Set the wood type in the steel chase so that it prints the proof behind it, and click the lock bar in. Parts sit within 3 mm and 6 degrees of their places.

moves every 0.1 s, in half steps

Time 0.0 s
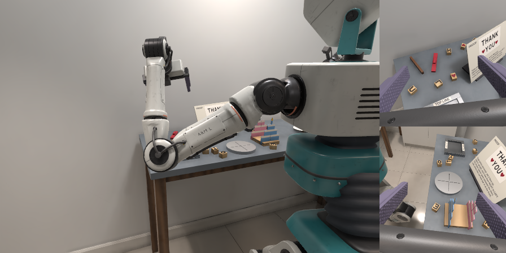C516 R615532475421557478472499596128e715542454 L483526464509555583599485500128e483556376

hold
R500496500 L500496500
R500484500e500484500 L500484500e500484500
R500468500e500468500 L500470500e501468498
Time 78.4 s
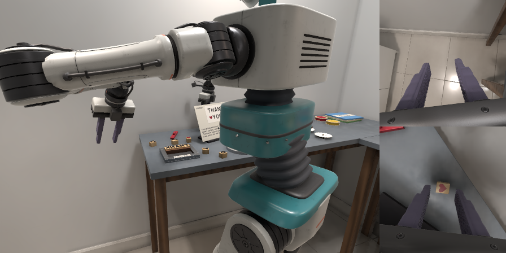C516 R520581538486599507544500590046e603505516 L424566430461587530581517556046e439503336

R498538501
R498536501
R500528500
R500518500
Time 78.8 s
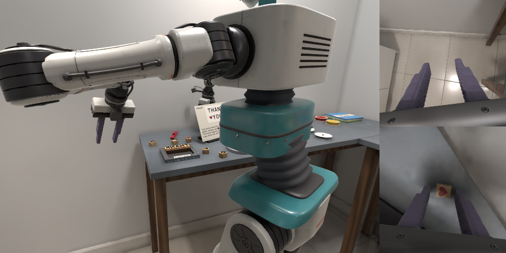C516 R520588538486599507544500590046e602508515 L423566430461587530581517556046e439503336

R500510500
hold
hold
R500498500500500500476
hold
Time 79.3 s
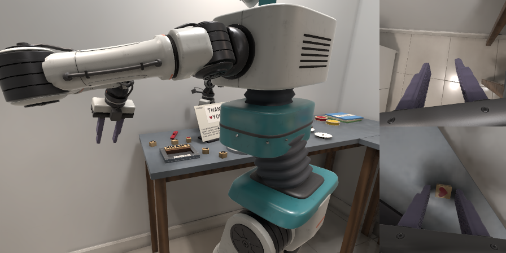C516 R520589538486599507544500590046e601509515 L423566430461587530581517556046e439503336

hold
hold
hold
hold
R500500500500500500493
hold
R500500500500500500504
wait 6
R500490500
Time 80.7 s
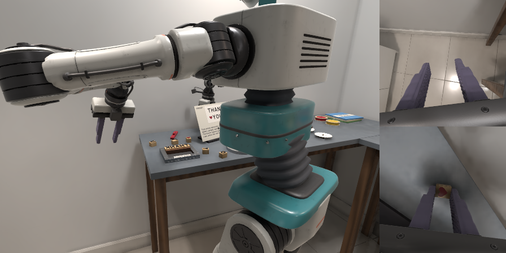C516 R520589538486599507544500590027e601509515 L423566430461587530581517556046e439503336

R500480500
R500468500
R497460499500496500500
R491450495503478497500
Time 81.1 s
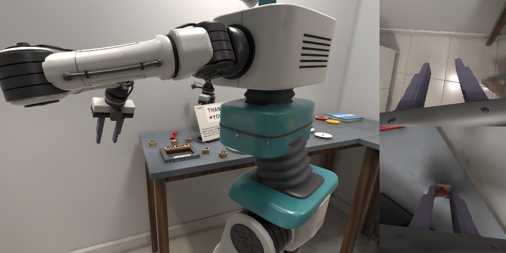C516 R520581538486599507540500591027e602506516 L423566430461587530581517556046e439503336

R478446489506456493500
R457454474507440491500
R437468463509428490500
R427482459508422488500
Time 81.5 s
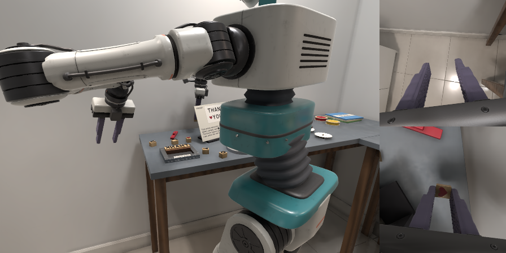C516 R509572532489599506493493599027e593502516 L423566430461587530581517556046e439503336

R426494457508422488500
R431498453507420491500
R436500450507420491500
R442500448504420490500 L500500500
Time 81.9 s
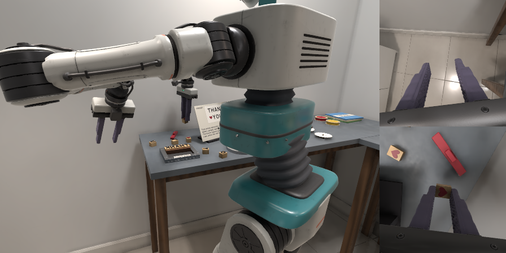C516 R494572521494600506437492577027e575500511 L424566430461587530581517556046e439503336

R445500445504418490500
R452500440503418490500
R456500436503418490500
R462500433501418491500
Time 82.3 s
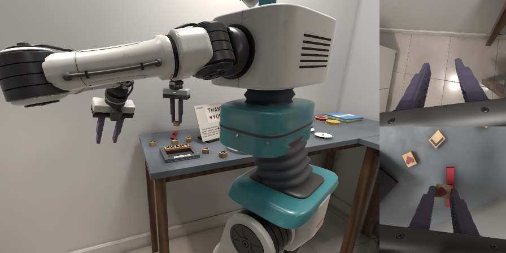C516 R484572507498600506403497524027e561499504 L423567430461587530581517556046e439503336

R469500430500418489500
R479498427500416489500
R488498423498416490500
R500500422495418489500
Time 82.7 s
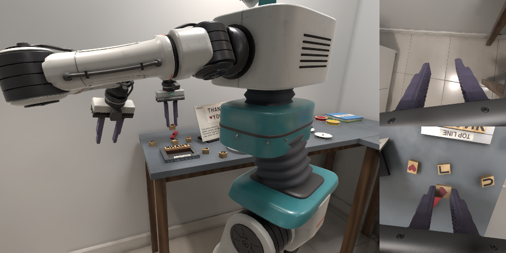C516 R480572491503600506408505462027e553499498 L423567430461587530581517556046e439503336

R512500424495418489500
R523500424495418489500
R532500424494420490500
R541500427493420488500
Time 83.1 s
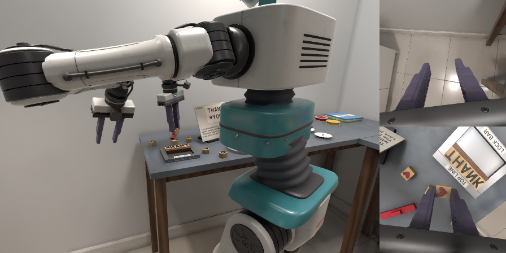C516 R485572474508600505448509415027e551498496 L423567430461587530581517556046e439503336

R547500429491420489500
R550504426491422489500
R550510428491426489500
R543516437490434491500
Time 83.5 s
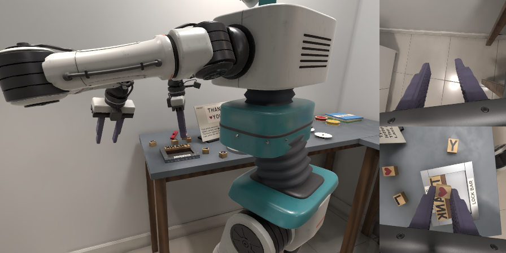C516 R496573458513599505505505400027e550499496 L423567430461587530581517556046e439503336

R535520449491446493500
R523524467493462494500
R510522483497476497500
R504514494497488499500
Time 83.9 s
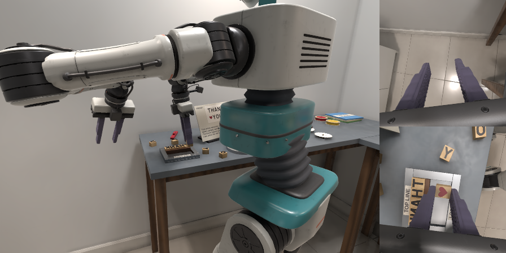C516 R500578452514599505531500405027e550502495 L423567430461587530581517556046e439503336

hold
hold
hold
R498514501502500499500
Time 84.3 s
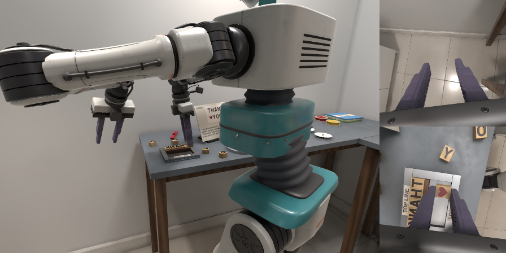C516 R500578452514599504531500405027e550502495 L423567430461587530581517556046e439503336

R498528501
R500532500
R500532500
R500526500
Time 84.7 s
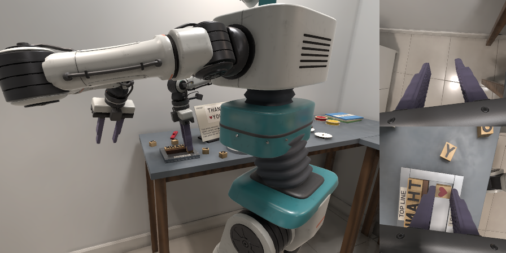C516 R500585452515599505531500405027e549505493 L423567430461587530581517556046e439503336

R503518501
R503510501
R504506500
hold
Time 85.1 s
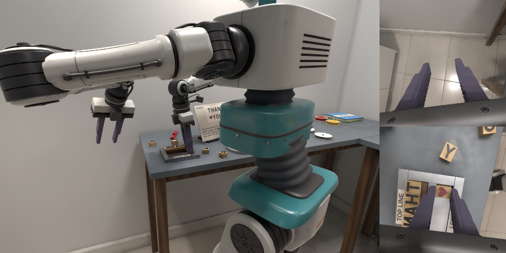C516 R501587452515599505531500405027e550507494 L423567430461587530581517556046e439503336

R503500501502500499510
R501500502502500499507
hold
hold
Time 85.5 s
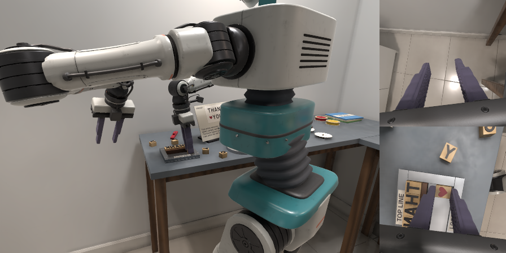C516 R501587452515599506531501405033e549507493 L423567430461587530581517556046e439503336

hold
hold
hold
hold
R500492500
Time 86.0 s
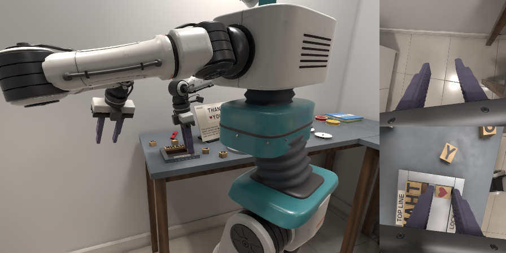C516 R501587452515599506531501405034e549507493 L423567430461587530581517556046e439503336

R500484500
R500474500
R500468500500506500505
R500472500505526502500
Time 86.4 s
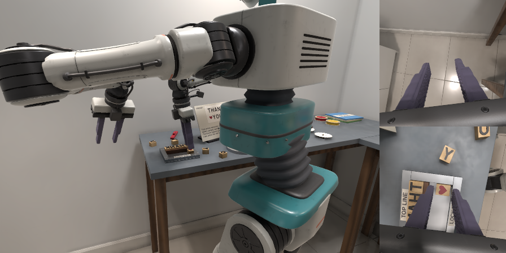C516 R501581452515599506527502404034e550504494 L423567430461587530581517556046e439503336

R500482500510550504500
R501486502514570507500
R503484503517582510500
R503484503519588510500
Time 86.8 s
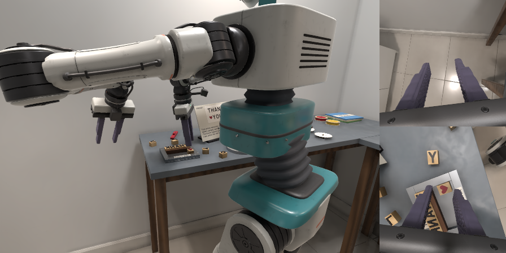C516 R502578453513599510473513405039e550502495 L423567430461587530581517556046e439503336

R505486502518588512500
R508490503516588513500
R510492504516588513500
R510494504517588515500
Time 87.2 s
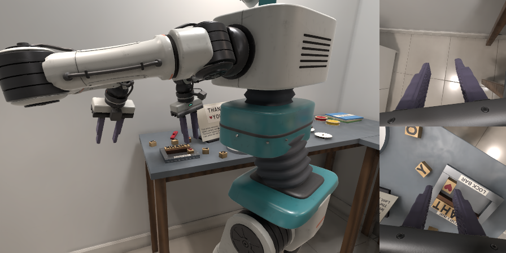C516 R503576454511598515418517445039e550501495 L423567430461587530581517556046e439503336

R510496504516586517500
R513498505514586518500
R513498505514588518500
R513500505514588518500
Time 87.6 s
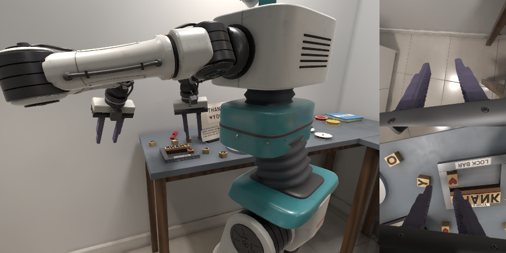C516 R506575455509598519401507509039e551501496 L423567430461587530581517556046e439503336

R510500504513586521500
R510500504514586523500e509516505
R513498505514586523500e503500503
R513500505512586523500e502486504
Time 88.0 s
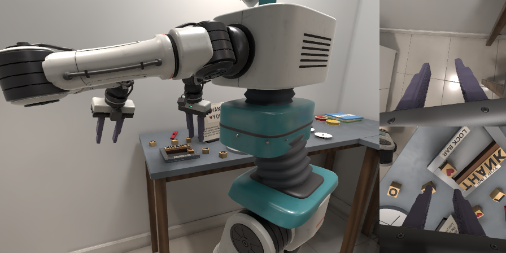C516 R509575456506597524427488567039e552502497 L423567430461587530581517556046e439503336

R511500506512586523500e501492502
R510500504511586526500e503506501
R512500504511586528500e502488504
R513500505510586529500e502484504
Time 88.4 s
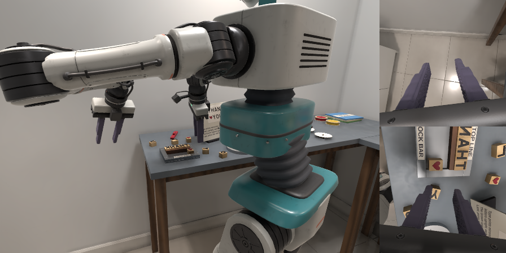C516 R511575457504596529487472595039e553501498 L423567430461587530581517556046e439503336

R513498505510586529500e504494505
R513500505508586529500e501486502
R513500505508584531500e501488502
R512500504508584531500e501496502
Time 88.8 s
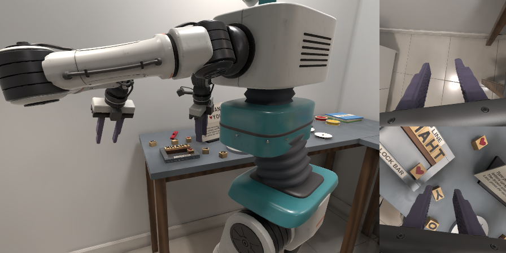C516 R514575458502594533553471580039e553498498 L423567430461587530581517556046e439503336

R515500505508584531500e498486501
R513500505507582534500e501494502
R512502504507580534500e501496502
R512504504506572530500e497490499
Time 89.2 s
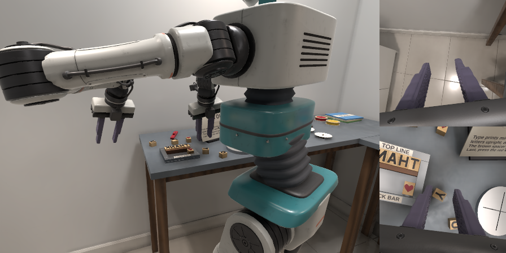C516 R517575459500593538594487532039e553497498 L423566430461587530581517556046e439503336

R508504503504560526500e497496497
R503506503503544518500
R501504502501530513500
R500502500500514506500
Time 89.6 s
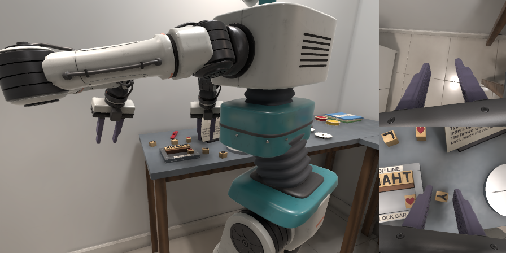C516 R518576460499592539600500503039e553498498 L423567430461587530581517556046e439503336

R502500499501504502500
R500500500
hold
R500502500
R502516499
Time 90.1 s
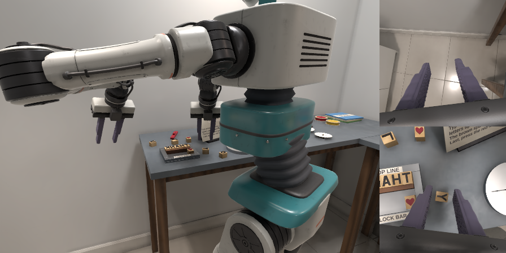C516 R518576460499592540600500502039e553498498 L423567430461587530581517556046e439503336

R504532498
R502538499498502501500
R500538500
R500534500500500500500
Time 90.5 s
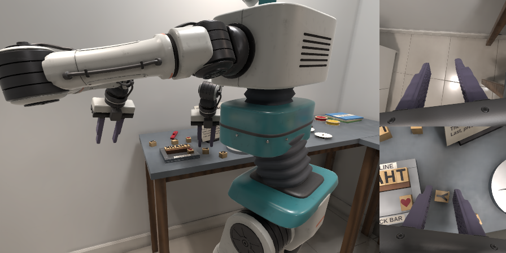C516 R518585459499592539600500501039e553502497 L423567430461587530581517556046e439503336

R500528500
R500518500
R500510500
R500504500
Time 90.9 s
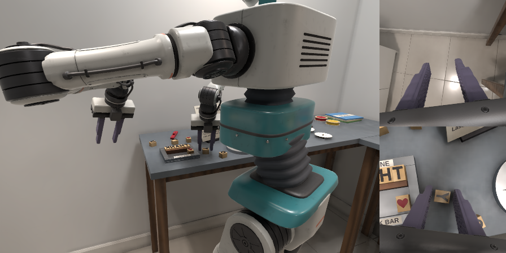C516 R518588460499592539600500502039e553505497 L423567430461587530581517556046e439503336

hold
R500500500500500500483
hold
hold
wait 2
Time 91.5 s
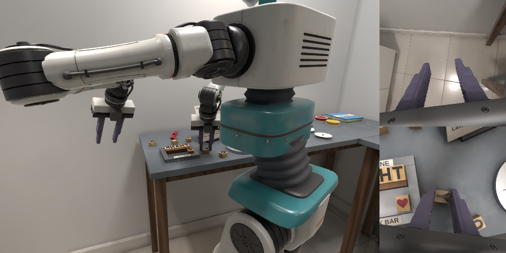C516 R518588460499592539600500502027e553505497 L423567430461587530581517556046e439503336

hold
hold
R500500500500500500493
hold
R500500500500500500504
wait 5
R500490500
R500478500
R500468500
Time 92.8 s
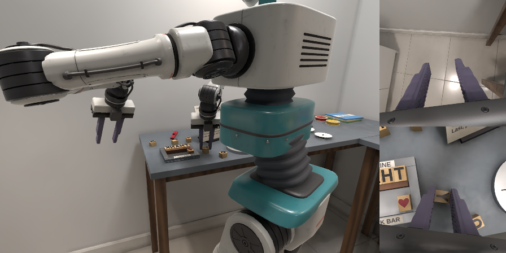C516 R518586460499592539600500502027e553504497 L423567430461587530581517556046e439503336

R499462498499496498500
R497462497494480496500
R492468497489460494500e518462518
R484474493485442491500
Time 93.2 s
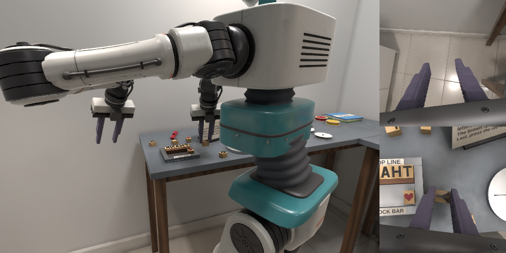C516 R518578459496594535598498518027e555497500 L423567430461587530581517556046e439503336

R474476489485432491500
R469484487487428495500
R464494487488426498500
R462498485490426502500
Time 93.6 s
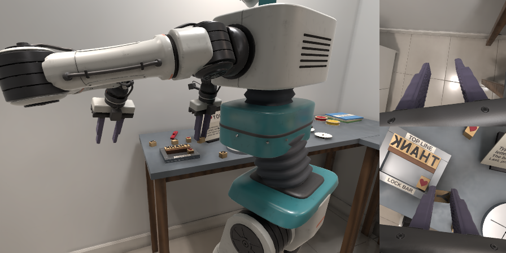C516 R511575456486597520575497566027e561493504 L423566430461587530581517556046e439503336

R462500485493426503500
R462500485496426506500e521494513
R462500485497426510500e523490514
R462500485499426513500
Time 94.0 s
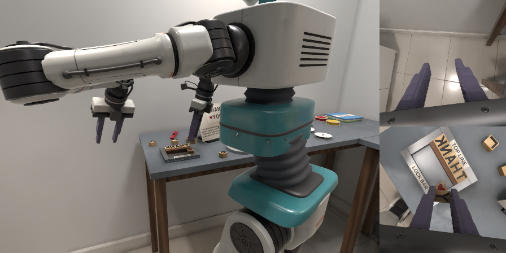C516 R502575453474596505528503596027e565491507 L423566430461587530581517556046e439503336

R462502487500428515500
R468506489502436514500
R477512490503448514500
R486514493503462512500
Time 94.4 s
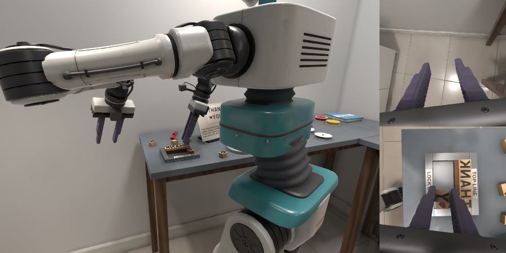C516 R495576450465593491480502598027e569493509 L423567430461587530581517556046e439503336

R494512496503476507500
R497506499502488504500
hold
hold
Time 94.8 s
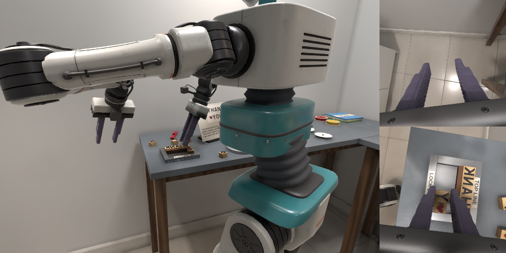C516 R494578450463592488469500595027e570494509 L423567430461587530581517556046e439503336

hold
R500514500500498500500
R500526500
R500532500
